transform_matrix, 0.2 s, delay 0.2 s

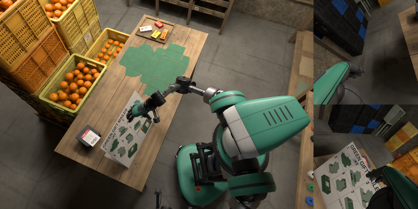R 513 -205 339, 0 0 -100, 100 0 0, 96, tips 15 -12 123, 21 106 124, 4 106 125, -13 107 122, -28 104 102. L 538 271 255, 0 0 -100, -100 0 0, 96, tips 15 12 123, 21 -106 124, 4 -106 125, -12 -107 122, -28 -104 102. Base. Camera 476 256 1409, -6 -45 -89, -99 10 1
right matrix: 0.001 1.000 -0.002 0.513 1.000 -0.001 0.000 -0.205 0.000 -0.002 -1.000 0.339; gripper: 0.096; thumb: 0.015 -0.012 0.123; index: 0.021 0.106 0.124; middle: 0.004 0.106 0.125; ring: -0.013 0.107 0.122; little: -0.028 0.104 0.102
left matrix: 0.000 -1.000 0.000 0.538 -1.000 0.000 -0.002 0.271 0.002 0.000 -1.000 0.255; gripper: 0.096; thumb: 0.015 0.012 0.123; index: 0.021 -0.106 0.124; middle: 0.004 -0.106 0.125; ring: -0.012 -0.107 0.122; little: -0.028 -0.104 0.102
base: 0.000 0.000 0.000

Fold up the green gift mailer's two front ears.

right matrix: 0.000 1.000 -0.001 0.512 1.000 0.000 0.001 -0.207 0.001 -0.001 -1.000 0.339
left matrix: 0.000 -1.000 0.001 0.538 -1.000 0.000 -0.001 0.269 0.001 -0.001 -1.000 0.255
base: -0.019 -0.082 -0.045
